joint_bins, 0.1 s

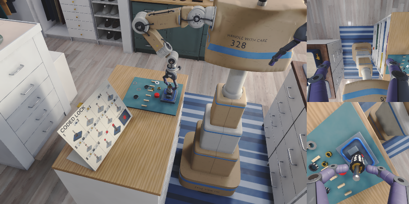R joints 13 84 -104 131 1 -47 39, 12 -398 98, -2 -1 -100, 62 79 -3, 35, tips 0 -27 130, 0 24 131. L joints 155 -14 -146 65 -43 85 -97, 396 82 616, 1 0 -100, 0 -100 0, 126, tips 0 75 146, 0 -74 147. Torso joints 736. Base. Camera 1119 -258 1062, -69 -16 -70, -22 98 -1

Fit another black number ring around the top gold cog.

128 135 129 136 127 127 127 78 128 128 128 128 129 128 128 128 128 128 128 128 128 255 128 128 128 128 128 128 128 128 128 128
